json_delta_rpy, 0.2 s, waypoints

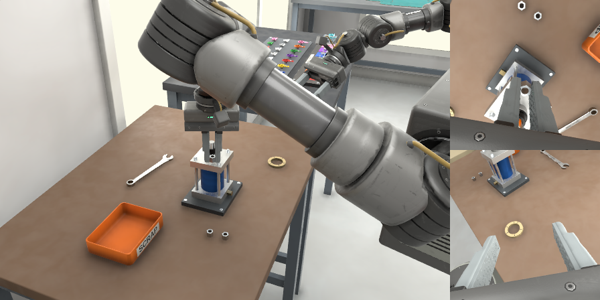R 513 -226 156, 22 84 -50, 97 -26 0, 66. L 509 176 157, 0 1 -100, 78 63 1, 12. Base. Camera -3 776 658, 53 -67 -53, -78 -62 0

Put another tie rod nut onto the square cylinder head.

{"right": {"position": {"x": 0.0, "y": 0.2, "z": -0.6}, "rotation": {"roll": -0.2, "pitch": 0.0, "yaw": 0.1}}, "left": {"position": {"x": 3.6, "y": -24.4, "z": -6.1}, "rotation": {"roll": -0.5, "pitch": -0.1, "yaw": 18.5}, "grip": 0.00}, "base": {"forward": -0.1, "left": 0.0, "turn_left": 0.0}}
